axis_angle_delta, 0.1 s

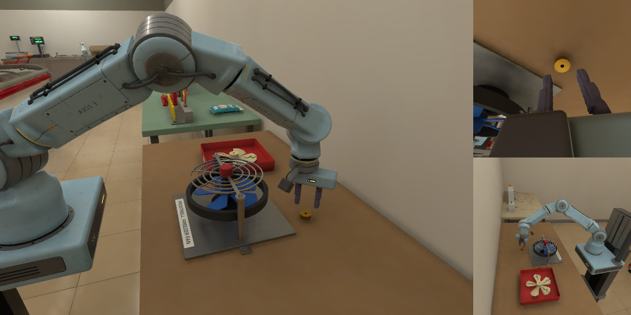R 677 -128 54, 0 1 -100, 75 -66 -1, 35. Base. Camera 356 -621 429, 28 87 -41, 95 -31 -2

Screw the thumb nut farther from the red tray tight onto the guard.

position: 0.0 0.0 -0.4; rotation: -0.87 -0.49 0.00 0.5
base: 0.0 0.0 0.0
